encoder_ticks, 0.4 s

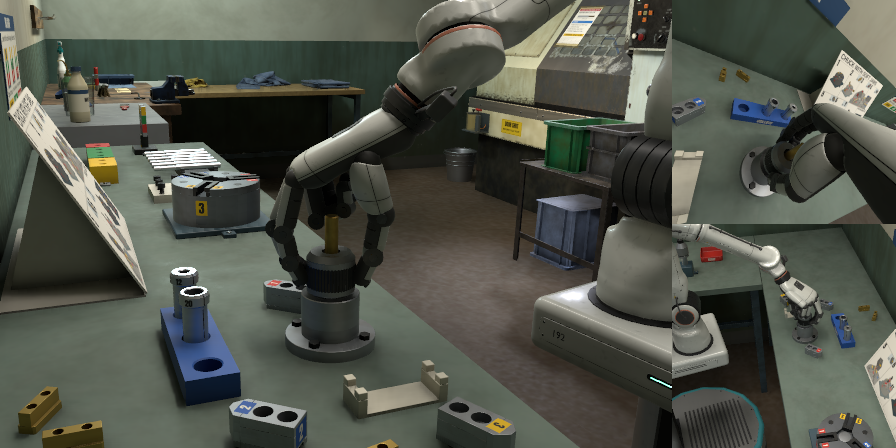R joints 10 -11 132 -47 37 51, 514 -133 96, 0 0 -100, 74 -67 0, 50, tips 22 31 176, 34 102 178, 9 102 178, -14 60 80, -31 60 72. Torso joints 441. Camera 918 501 364, -52 -81 -27, -84 54 1
2161,1927,3550,1510,2464,2627,50,22,31,176,34,102,178,9,102,178,-14,60,80,-31,60,72,441

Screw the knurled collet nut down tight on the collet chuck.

2060,2039,3435,1341,2826,2974,35,23,48,173,32,91,176,9,91,175,-14,60,79,-31,60,72,442
